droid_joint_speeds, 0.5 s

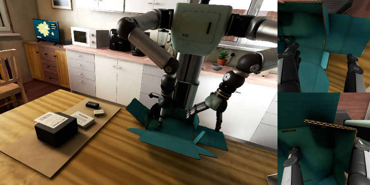R joints 81 17 -116 101 -64 -4 -10, 376 -65 851, -19 0 -98, -98 -4 19, 126, tips 0 -77 144, 23 74 147, 0 75 147, -23 74 146. L joints 82 46 -107 116 -57 -12 69, 442 134 920, 6 -25 -97, -6 96 -26, 126, tips 0 76 145, 23 -74 147, 0 -74 147, -23 -74 146. Torso joints 843. Base. Camera 1094 13 1313, -86 -29 -43, -36 93 9

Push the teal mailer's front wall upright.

[0.00, 0.00, 0.00, 0.00, 0.00, 0.00, 0.00, 0.06, 0.000, 0.003, 0.001, 0.000, 0.000, 0.000, 0.000, 0.000, 0.000, 0.000, 0.000, 0.000, -0.19, 0.50, 0.16, -0.11, 0.54, 0.52, -0.40, 0.00, 0.000, 0.000, 0.000, 0.000, 0.000, 0.000, 0.000, 0.000, 0.000, 0.000, 0.000, 0.000, 0.000, 0.000, 0.000, 0.000]
